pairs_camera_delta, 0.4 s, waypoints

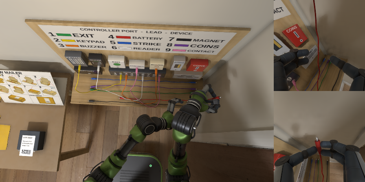R 349 33 893, 81 -7 58, 12 99 -5, 6, tips 0 -13 128, 12 10 130, -12 10 131. L 240 73 1031, 73 -61 31, 50 78 38, 48, tips 0 33 129, 12 -32 131, -12 -32 131. Base. Camera 1268, -2 -22 -98

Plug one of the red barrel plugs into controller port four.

R: position x=+1 y=+2 z=+8 rotation rx=-0.9 ry=-5.2 rz=-1.1 grip=-6 thumb thumb_x=+0 thumb_y=+2 thumb_z=-1 index index_x=+0 index_y=-2 index_z=-1 middle middle_x=+0 middle_y=-1 middle_z=-1 | L: position x=+73 y=-65 z=+8 rotation rx=-0.9 ry=+1.3 rz=+0.3 grip=-1 thumb thumb_x=+0 thumb_y=+0 thumb_z=+0 index index_x=+0 index_y=+0 index_z=+0 middle middle_x=+0 middle_y=+0 middle_z=+0 | base forward=+0 left=+0 turn_left=+0.0
